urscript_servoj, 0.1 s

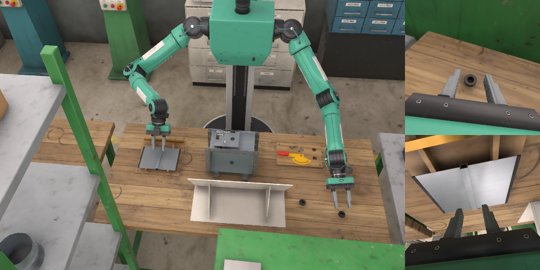R joints 40 53 -40 104 -134 77 -144, 657 -362 91, 50 0 -87, 1 100 0, 36. L joints 46 33 -29 55 -154 33 19, 878 496 54, 85 14 -50, 16 -99 0, 46. Torso joints 683. Base. Camera 1870 55 1579, -66 -11 -75, -12 99 -4
servoj([0.6952, 0.9193, -0.7062, 1.8130, -2.3305, 1.3450, -2.5060]) # right
rq_move(171) # right
servoj([0.7976, 0.5723, -0.4989, 0.9525, -2.6874, 0.5712, 0.3287]) # left
rq_move(149) # left
set_torso([0.683])
set_base([0.000, 0.000, 0.0000])

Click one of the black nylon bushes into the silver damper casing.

servoj([0.8304, 0.5425, -0.5159, 0.8540, -2.6643, 0.5148, 0.2888]) # left
